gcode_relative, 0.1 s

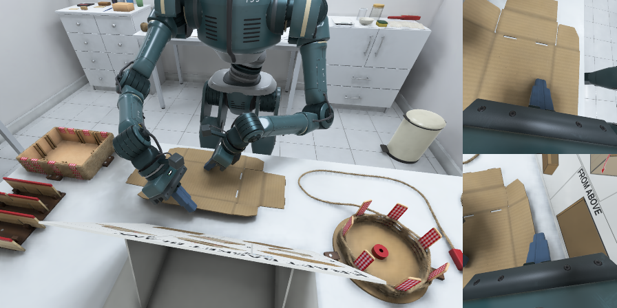R 587 3 43, 11 59 -80, 99 1 14, 0. L 416 -6 18, -1 -58 -81, -100 1 0, 0. Base. Camera 883 182 527, -71 -17 -68, -23 97 0

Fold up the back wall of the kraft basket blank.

T1 G91 G1 X-6.1 Y0.3 Z6.5 A0.0 B1.0 C0.1 S0.0
